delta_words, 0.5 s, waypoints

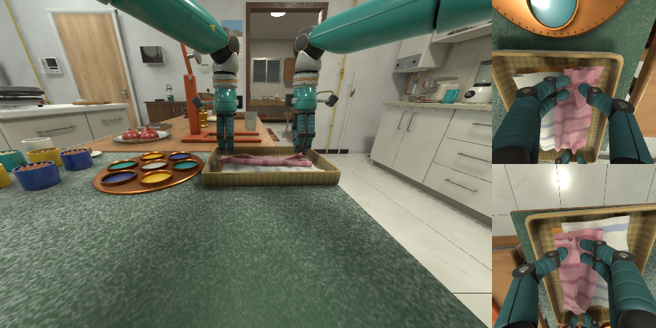R 147 125 447, 0 100 -3, 0 -3 -100, 17, tips 0 -18 145, 12 17 147, -12 16 147. L -50 129 440, 0 100 -3, 1 3 100, 12, tips 0 15 145, 12 -14 146, -12 -14 146. Base. Head 0 22. Camera 181, 0 38 93, 100 0 0

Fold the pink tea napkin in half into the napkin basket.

R down 12 tipaway 0 open 1t500500500m500500500 L down 10 tipaway 0 open 2t500501500i500499501m500499501 B500500500 E501499
